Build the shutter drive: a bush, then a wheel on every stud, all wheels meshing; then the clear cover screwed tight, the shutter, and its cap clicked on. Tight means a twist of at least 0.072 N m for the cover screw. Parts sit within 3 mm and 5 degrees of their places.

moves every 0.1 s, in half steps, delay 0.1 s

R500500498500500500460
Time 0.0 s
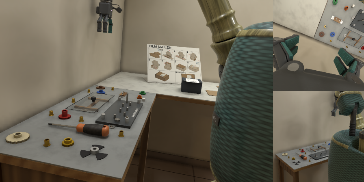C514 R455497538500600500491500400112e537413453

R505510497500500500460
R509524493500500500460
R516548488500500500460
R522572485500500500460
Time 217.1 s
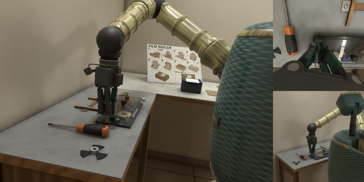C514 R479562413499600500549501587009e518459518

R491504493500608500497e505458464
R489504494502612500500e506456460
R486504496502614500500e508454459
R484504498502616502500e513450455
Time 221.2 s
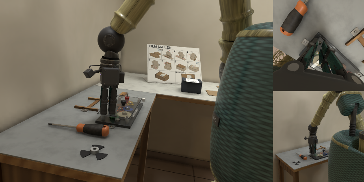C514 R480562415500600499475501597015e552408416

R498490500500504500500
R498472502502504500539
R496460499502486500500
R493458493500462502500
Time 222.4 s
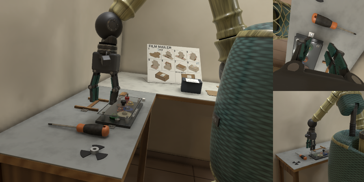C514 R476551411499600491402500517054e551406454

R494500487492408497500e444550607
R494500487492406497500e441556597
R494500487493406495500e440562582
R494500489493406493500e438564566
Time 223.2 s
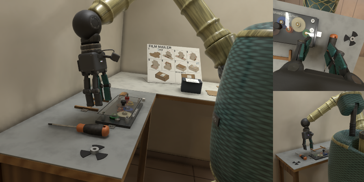C514 R473551406521598494470500405054e526430488

R496500487501404492500e449540489
R494500489501406490500e454534481
R494500489503406490500e461528476
R492500489505408493500e467522475
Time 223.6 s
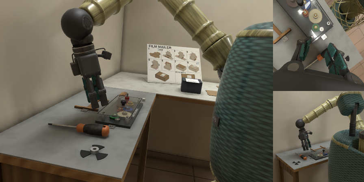C514 R472551404525596514548500412054e516439487

R491500491505408495500e473516474
R491500491507406495500e479510477
R491500491507406497500e484508482
R492500489507406497500e490506486
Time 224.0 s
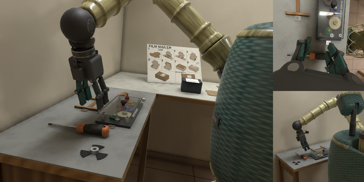C514 R470551402512594532594500466054e509443482

R492500489508406499500e497502493
R492500489508406501500e499502504
R490498488508406503500e504502517
R490500488506408503500e508504527
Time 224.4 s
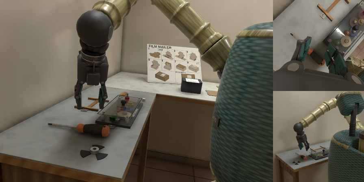C514 R467550399486592537593500537054e508444480

R492500487506408503500e511508538
R490500486505406505500e513514552
R487502480503412507500e508520554
R484504473501422506500e505524549
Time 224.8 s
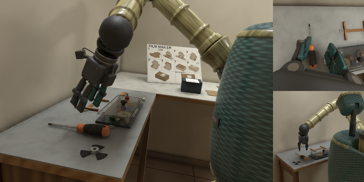C514 R465550396461589521547499588054e510446488

R485512478499448504500e496524530
R492526487500478502500e487520508
R495524493
R498512498
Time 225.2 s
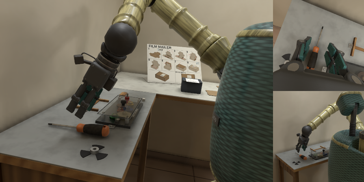C514 R463554392454588508517500599054e509450494

hold
hold
hold
hold
R500512500500502500491
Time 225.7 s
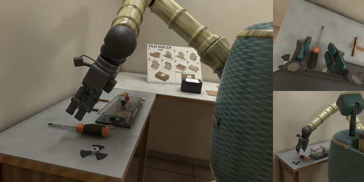C514 R462555392454588508517500599054e508451494

R498528500500504500500
R498542500500504498500
R498548500500504500500e475524488
R500542500500504500500
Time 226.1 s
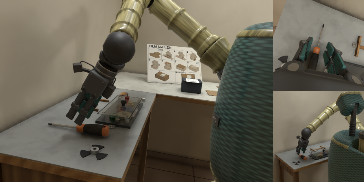C514 R462560392454588509519500598045e506453492

R500530500
R502514500
hold
R500500500
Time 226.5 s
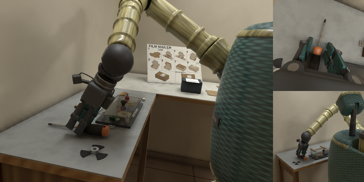C514 R462567392455588510521500598045e502456490

R500500498500500500460
R500500498500500500460
R500500500500500500460
R500500500500500500473
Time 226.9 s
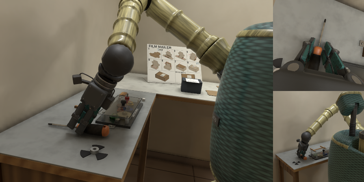C514 R462567392454588510521500598027e502456490

hold
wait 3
R500482500
R500462500e516486512
R500442498e524478516
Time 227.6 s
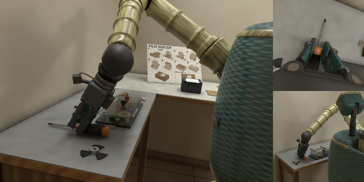C514 R462566392454588510521500598026e503455490

R498430500e530470515
R500436500500500500500e528472514
R502454498
R500478500
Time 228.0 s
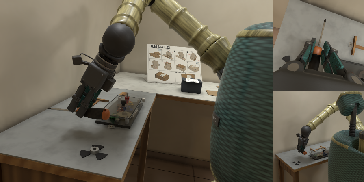C514 R462553392454588510521500598026e509450493

hold
hold
hold
R500498498 B499500500
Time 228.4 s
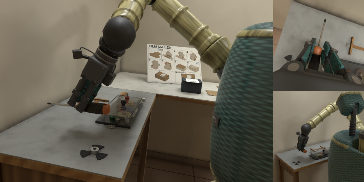C514 R462550392454588510521500598026e510448494

B493500500
B481500500
B467500500
B456500500
